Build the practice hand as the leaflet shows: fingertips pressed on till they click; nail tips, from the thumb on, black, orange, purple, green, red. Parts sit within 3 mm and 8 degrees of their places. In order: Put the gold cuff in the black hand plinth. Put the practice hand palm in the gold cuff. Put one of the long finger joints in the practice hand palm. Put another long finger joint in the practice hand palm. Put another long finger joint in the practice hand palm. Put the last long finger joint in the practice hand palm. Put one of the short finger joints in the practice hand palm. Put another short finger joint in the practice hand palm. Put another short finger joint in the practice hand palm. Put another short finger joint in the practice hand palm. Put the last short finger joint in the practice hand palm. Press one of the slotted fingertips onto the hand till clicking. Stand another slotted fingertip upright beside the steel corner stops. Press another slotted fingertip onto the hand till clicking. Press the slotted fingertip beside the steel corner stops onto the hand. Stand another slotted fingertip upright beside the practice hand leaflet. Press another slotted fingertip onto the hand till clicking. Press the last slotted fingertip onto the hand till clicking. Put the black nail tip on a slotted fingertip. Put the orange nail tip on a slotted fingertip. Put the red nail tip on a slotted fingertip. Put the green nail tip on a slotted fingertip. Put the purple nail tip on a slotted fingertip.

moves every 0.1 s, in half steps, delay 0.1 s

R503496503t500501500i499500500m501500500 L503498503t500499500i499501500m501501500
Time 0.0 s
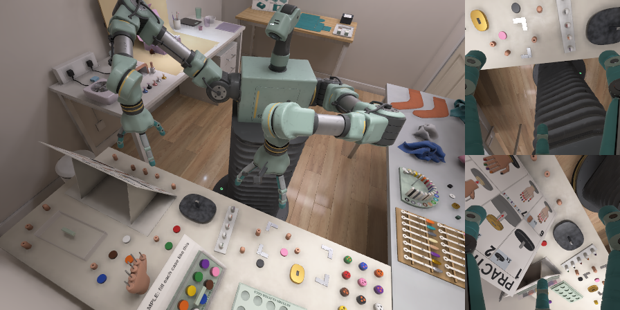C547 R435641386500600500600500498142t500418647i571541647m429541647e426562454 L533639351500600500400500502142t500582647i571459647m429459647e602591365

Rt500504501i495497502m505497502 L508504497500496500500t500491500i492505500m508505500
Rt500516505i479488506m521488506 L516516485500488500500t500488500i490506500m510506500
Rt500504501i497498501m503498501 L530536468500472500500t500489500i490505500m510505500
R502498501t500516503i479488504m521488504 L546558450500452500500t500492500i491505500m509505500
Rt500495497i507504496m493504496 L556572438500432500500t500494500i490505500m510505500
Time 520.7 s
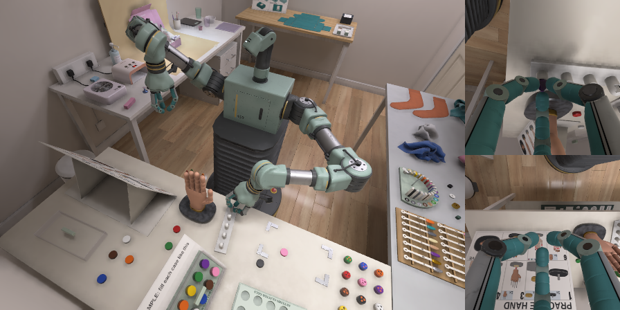C547 R445631427500600500558500419013t500486647i513507647m487507647e418588489 L514700366463593504536519408009t500513646i511494647m489494646e606641365

Lt500496500i496502500m499499500
Lt500496501i496502500
Lt500496501i500500499
Lt500500499i498501498m503502499
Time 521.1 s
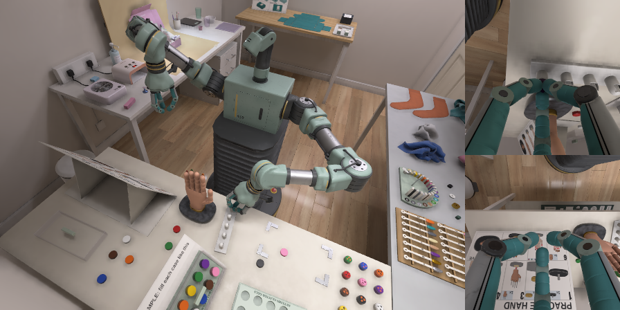C547 R445631427500600500558500419013t500486647i513507647m487507647e418588489 L514700366463593504536519408003t500509647i507496647m490494647e606641365

Li499501499
L500494503
L500492503501500498500i498502500
L499492502499500489500t500499500
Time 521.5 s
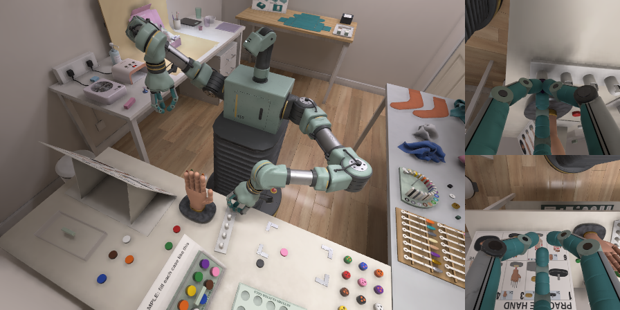C547 R445631427500600500558500419013t500486647i513507647m487507647e418588489 L514700365463593504536519409003t500509646i507496647m491495646e606641365

L497490500498500477500
L496492502496500468500i498501499
L495492503494500464500e422446496
L495492503494500464500m502501500
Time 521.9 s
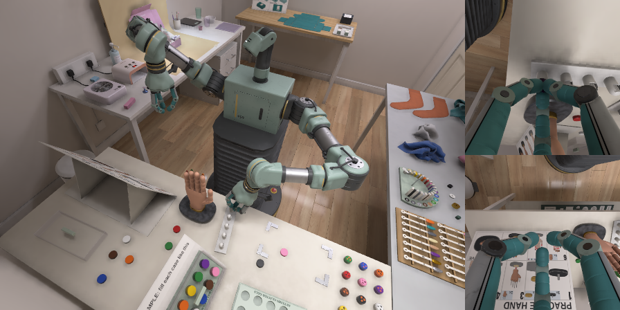C547 R445631427500600500558500419013t500486647i513507647m487507647e418588489 L514699365472596504537515408002t500509646i507496647m491495646e601637364

L496490502495500466500
L497488503497500476500
L500484503
L503478503500500494500
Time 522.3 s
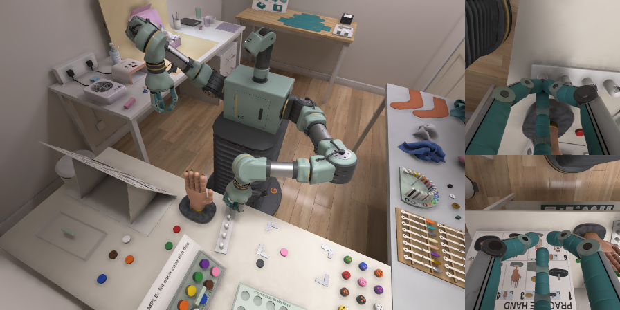C547 R445631427500600500558500419013t500486647i513507647m487507647e418588489 L513698366490600501539505408001t500509646i507497647m492495647e589630364

L502474501
L502474501
L502480501
L502486501
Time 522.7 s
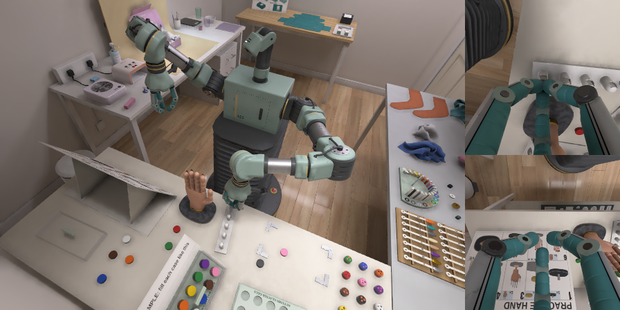C547 R445631427500600500558500419013t500486647i513507647m487507647e418588489 L513695366493600501539504408001t500509646i507497647m492496647e588627364

hold
hold
hold
hold
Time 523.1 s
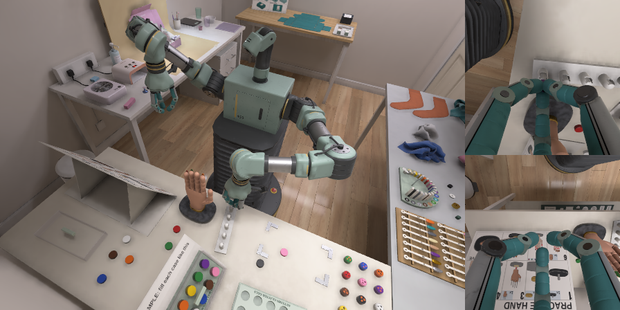C547 R445631427500600500558500419013t500486647i513507647m487507647e418588489 L513693366493600501539504408001t500509646i507497647m492496647e588626365

L502480501500494500500
L502458501499486502500
L496428502499472502500
L492406503500460503500
L483390504499446504500
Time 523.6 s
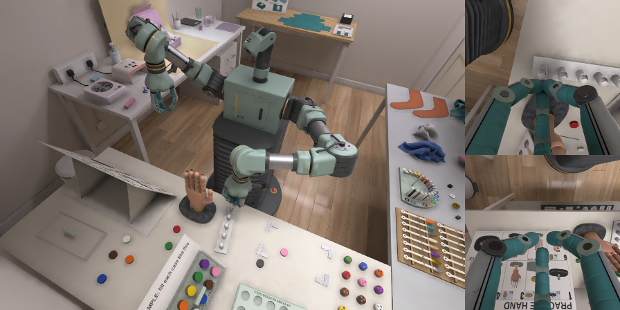C547 R445631427500600500558500419013t500486647i513507647m487507647e418588489 L513688366492600500545504411001t500509646i507497647m492496647e588623365

L476384506499436504500
L467382508498428506500
L458384509498422506500
L450388509498420506500
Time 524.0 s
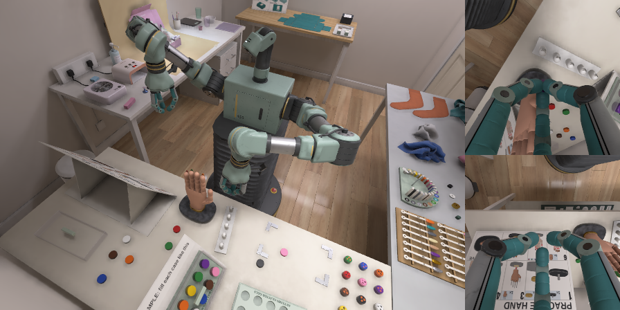C547 R445631427500600500558500419013t500486647i513507647m487507647e418588489 L509670366490599497572505431001t500509646i507497647m492496647e585613368

L442392508496418505500
L436398510496418505500
L429402512495420503500
L421408511495426503500
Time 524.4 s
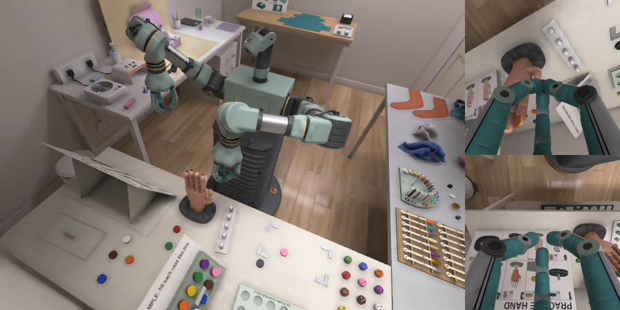C547 R445631427500600500558500419013t500486647i513507647m487507647e418588489 L500652367491599491595506470001t500509646i507497647m492496647e576603374

L419416512495432503500
L423440510496444502500
L433468511496458502500
L454500508496470502500
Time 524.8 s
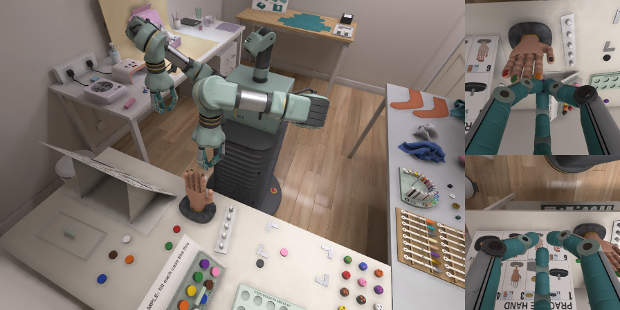C547 R445631427500600500558500419013t500486647i513507647m487507647e418588489 L487639368495599485599507509001t500509646i507497647m492496647e559594384

L475520505497480503500
L490522502499488502500
hold
L502504501
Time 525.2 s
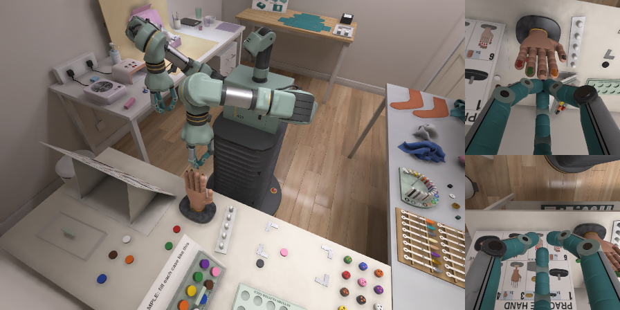C547 R445631427500600500558500419013t500486647i513507647m487507647e418588489 L481640369496598483597508523001t500509646i507497647m492496647e552595386

hold
hold
hold
hold
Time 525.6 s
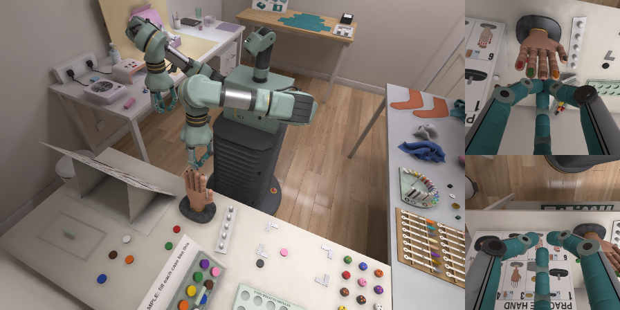C547 R445631427500600500558500419013t500486647i513507647m487507647e418588489 L480641369497598483597508524001t500509646i507497647m492496647e552595386

hold
L507498501
hold
hold
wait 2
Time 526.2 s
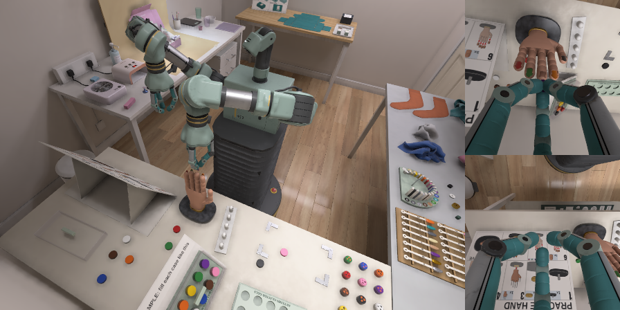C547 R445631427500600500558500419013t500486647i513507647m487507647e418588489 L481641369497598483597508524001t500509646i507497647m492496647e552595386

L503500503502502501500
L503502503503506500500
L503504503
L504506501
L503506500500502500500
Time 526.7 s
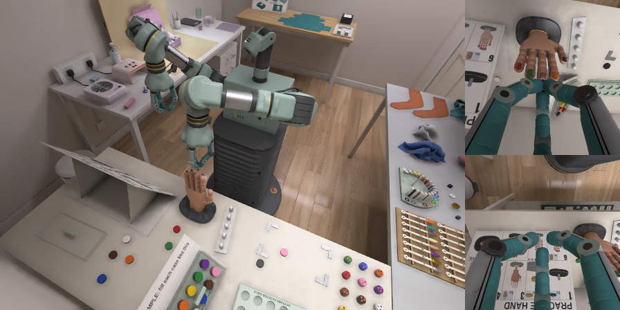C547 R445631427500600500558500419013t500486647i513507647m487507647e418588489 L481642369496599484597507522001t500509646i507497647m492496647e552596385

L503506500
L503506500
L503506500
L501504498
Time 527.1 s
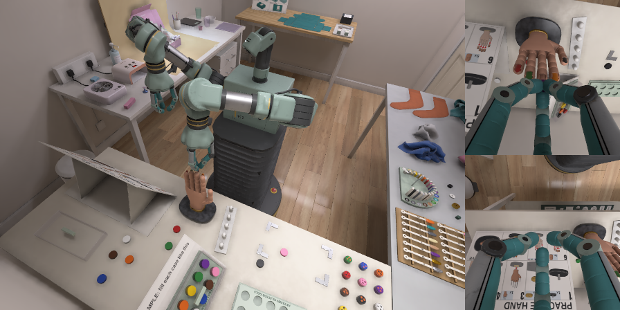C547 R445631427500600500558500419013t500486647i513507647m487507647e418588489 L481643369496599484597507521001t500509646i507497647m492496647e552597385

L501502498
L503504500
L502504501
L503506503
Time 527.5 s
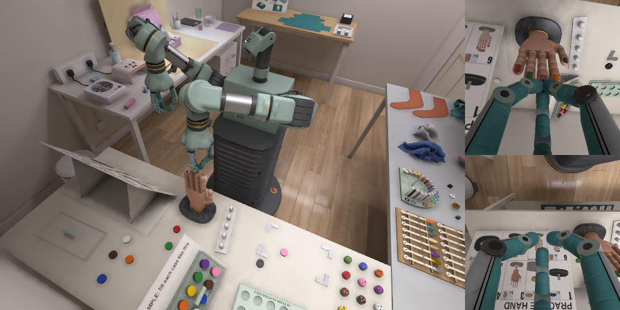C547 R445631427500600500558500419013t500486647i513507647m487507647e418588489 L481644368496599484597507521001t500509646i507497647m492496647e552597384

L503506503
hold
hold
hold
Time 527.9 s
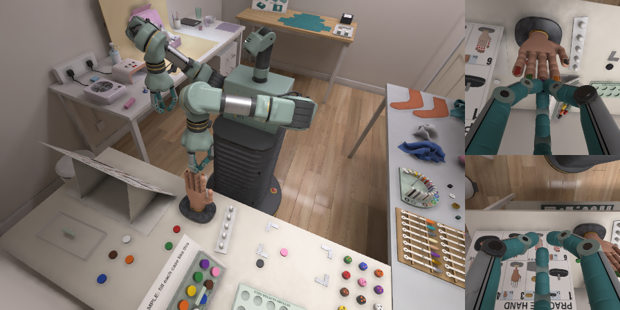C547 R445631427500600500558500419013t500486647i513507647m487507647e418588489 L480645368496599484598507521001t500509646i507497647m492496647e552598384

L503498500
hold
hold
L503500503
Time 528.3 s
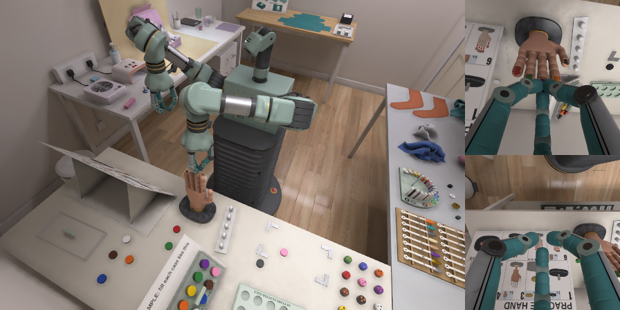C547 R445631427500600500558500419013t500486647i513507647m487507647e418588489 L480646368496599484597507521001t500509646i507497647m492496647e552598384

L503502503
hold
L504502501
Li499500500m501500500
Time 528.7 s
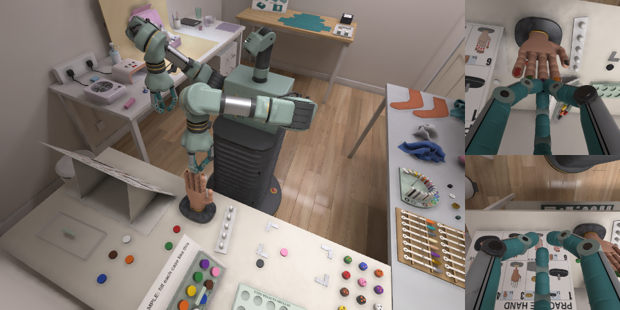C547 R445631427500600500558500419013t500486647i513507647m487507647e418588489 L480646368496599484598507521001t500509646i507497647m492496647e552598384

Lt500501500i501500500m499500500
Lt500503500i502499500m498499500
Lt500504500i503498500m497498500
Lt500505500i505497500m496497500
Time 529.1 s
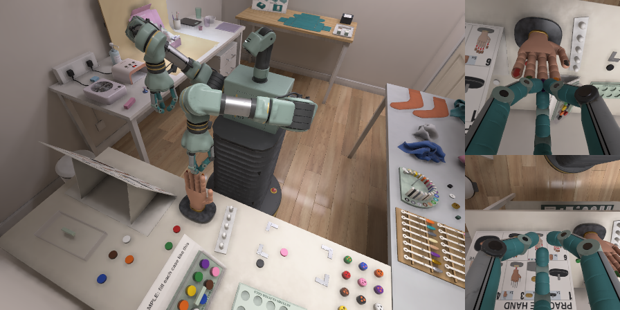C547 R445631427500600500558500419013t500486647i513507647m487507647e418588489 L481646368496599484598507521004t500511646i508496647m491495647e553599383

Lt500503500m497498500
Li503498500
hold
L502494501
L502488501
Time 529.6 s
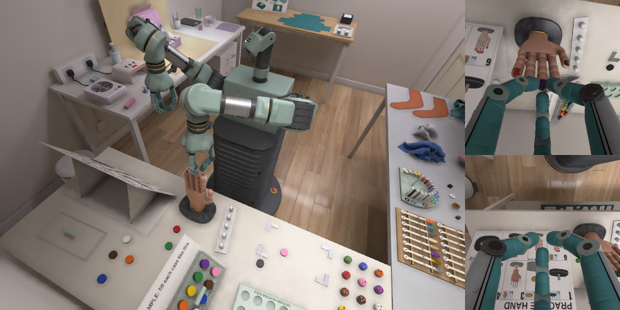C547 R445631427500600500558500419013t500486647i513507647m487507647e418588489 L481646368496599484598507521012t500514646i512493647m487493647e553599383

L503480503
L504474501
L504472501
L504474501
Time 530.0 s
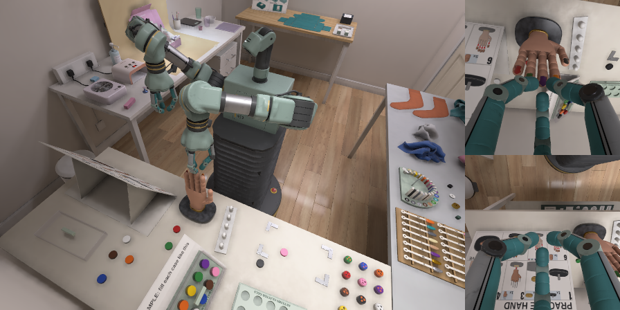C547 R445631427500600500558500419013t500486647i513507647m487507647e418588489 L481644368496599484597507521012t500514646i512493647m487493647e552597384

L502482501
hold
hold
L504496501
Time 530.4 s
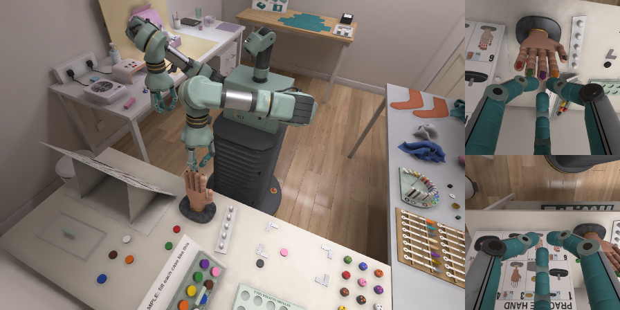C547 R445631427500600500558500419013t500486647i513507647m487507647e418588489 L480641368496599484598507521012t500514646i512493647m487493647e552596386

hold
hold
hold
L504492501500506500500
L506490500499514502500
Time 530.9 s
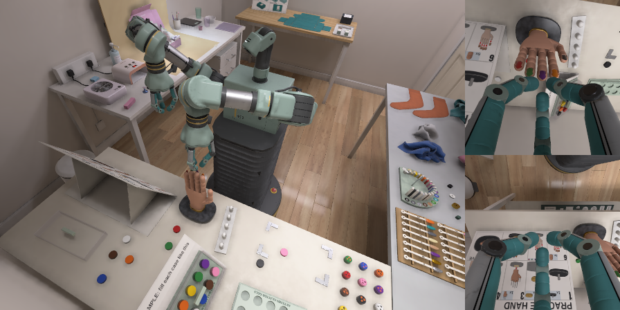C547 R445631427500600500558500419013t500486647i513507647m487507647e418588489 L481641368496599484598507521012t500514646i512493647m487493647e552596386

L510490498499528502500
L514496499497544503500
L517500496499554504500
L518504497499560504500
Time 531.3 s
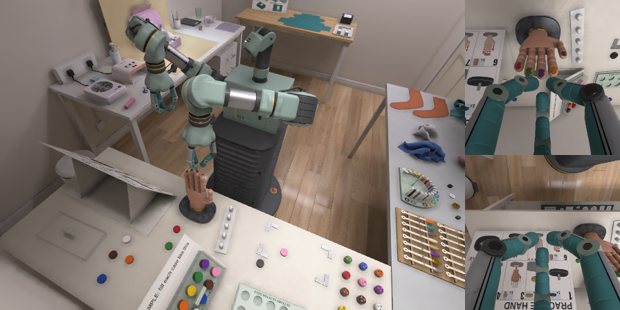C547 R445631427500600500558500419013t500486647i513507647m487507647e418588489 L482640368493598484600508504012t500514646i512493647m487493647e554595385

L517504496499562504500
L517504496497562503500
L518504494496562505500
L518504497496562505500
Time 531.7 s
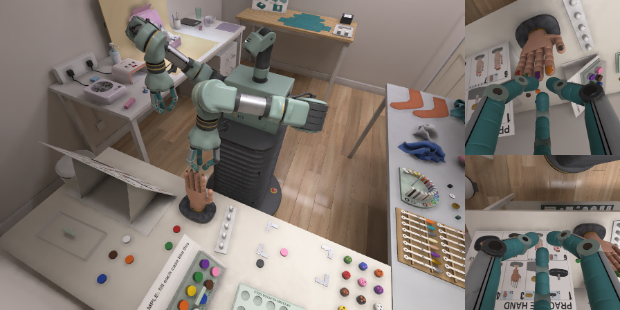C547 R445631427500600500558500419013t500486647i513507647m487507647e418588489 L484641367486598487595510470012t500514646i512493647m487493647e561597381

L518504494498562506500
L518504494499562504500
L518504494499562504500
L517504496497560503500
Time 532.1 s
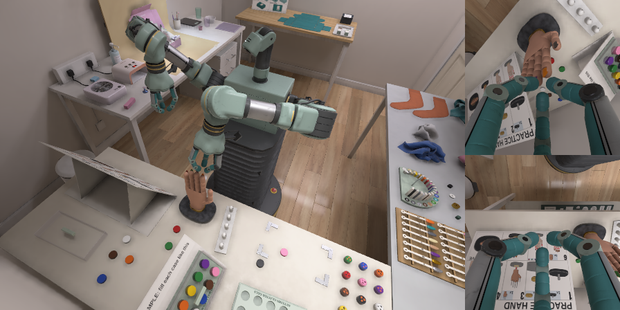C547 R445631427500600500558500419013t500486647i513507647m487507647e418588489 L486642366479598492578512439012t500514646i512493647m487493647e566600378

L514504496497550503500
L511502499499538502500
L508500499499522502500
hold
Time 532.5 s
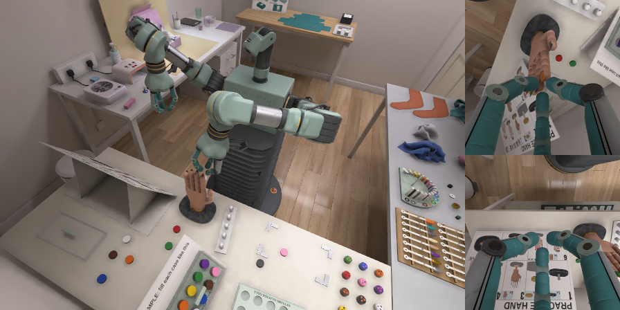C547 R445631427500600500558500419013t500486647i513507647m487507647e418588489 L488643366476597497558512420012t500514646i512493647m487493647e570602376

hold
hold
hold
L518492507501498498500
L534486513501494496500
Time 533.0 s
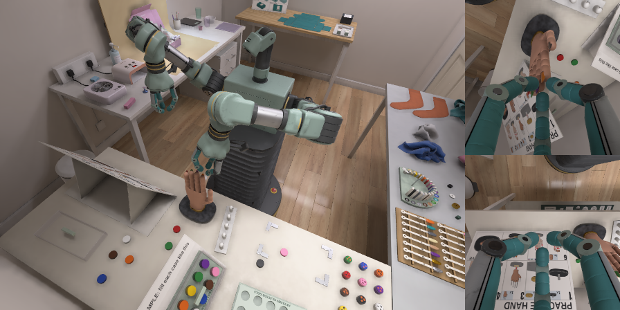C547 R445631427500600500558500419013t500486647i513507647m487507647e418588489 L488643366476597498556512418012t500514646i512493647m487493647e570602375

L561474524501486490500
L585466531502480483500
L601460537504474477500
L606460539507470474500
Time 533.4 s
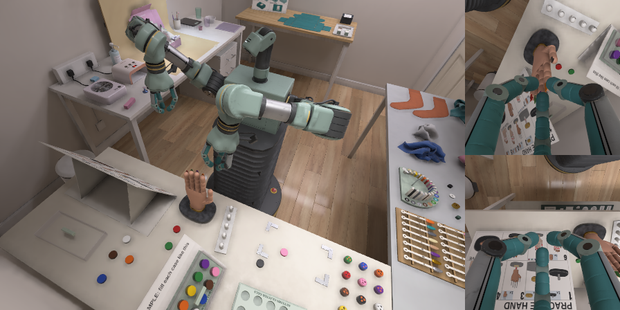C547 R445631427500600500558500419013t500486647i513507647m487507647e418588489 L498639369482598497563509423012t500514646i512493647m487493647e575598377

L606460539508468475500
L601460537507470477500
L585468531507478482500
L563474525505486488500
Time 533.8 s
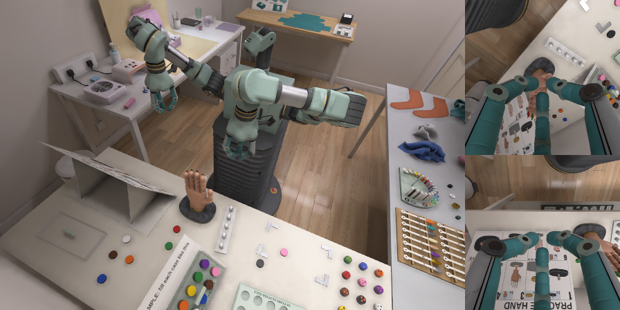C547 R445631427500600500558500419013t500486647i513507647m487507647e418588489 L515633375496600499576502435012t500514646i512493647m487493647e585591381

L539486516
L519492509
L507496504
hold
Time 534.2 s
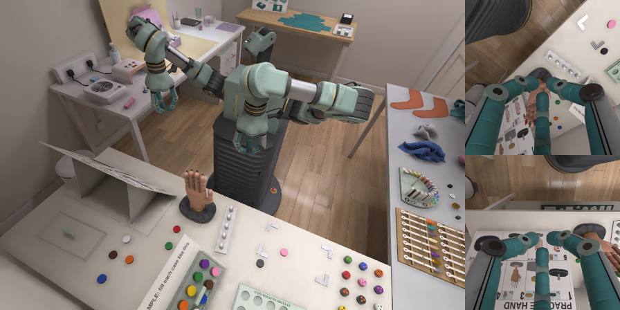C547 R445631427500600500558500419013t500486647i513507647m487507647e418588489 L521631378500600500579500438012t500514646i512493647m487493647e589589383

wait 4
L500498503
hold
hold
hold
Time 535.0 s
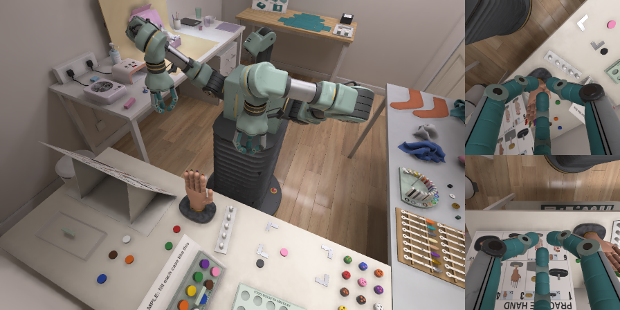C547 R445631427500600500558500419013t500486647i513507647m487507647e418588489 L521631378500600500579500438012t500514646i512493647m487493647e589589383

hold
hold
hold
hold
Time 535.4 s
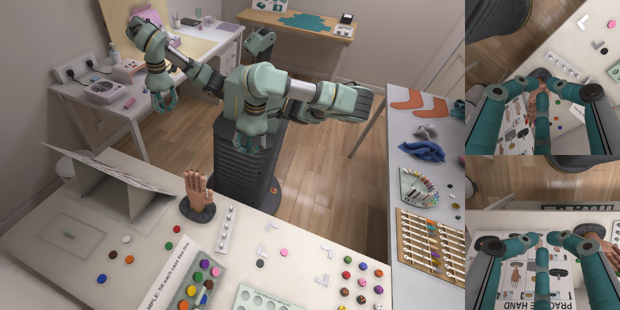C547 R445631427500600500558500419013t500486647i513507647m487507647e418588489 L521631378500600500579500438012t500514646i512493647m487493647e589589383

hold
hold
hold
hold
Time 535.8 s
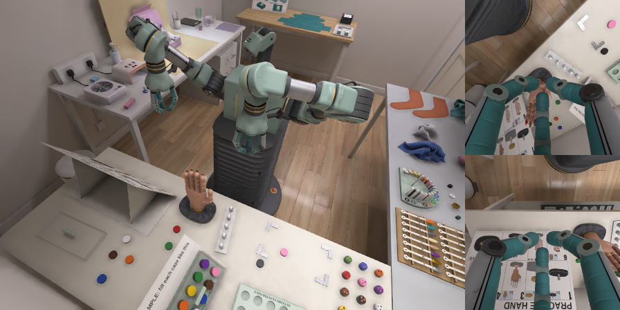C547 R445631427500600500558500419013t500486647i513507647m487507647e418588489 L521631378500600500579500438012t500514646i512493647m487493647e589589383

done
